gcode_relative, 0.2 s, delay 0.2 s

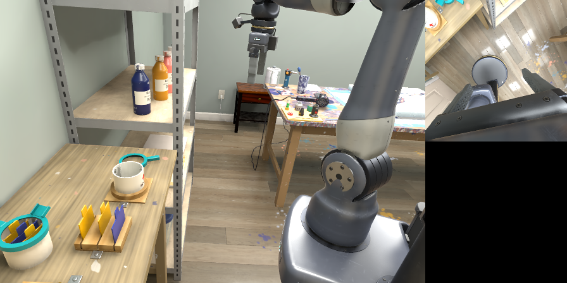R 353 -215 337, 0 0 -100, 0 -100 0, 110. Camera 194 591 536, 29 -83 -47, -93 -36 6

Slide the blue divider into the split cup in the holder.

G91 G1 X6.3 Y14.3 Z-6.3 A0.0 B0.0 C-2.5 S67.3
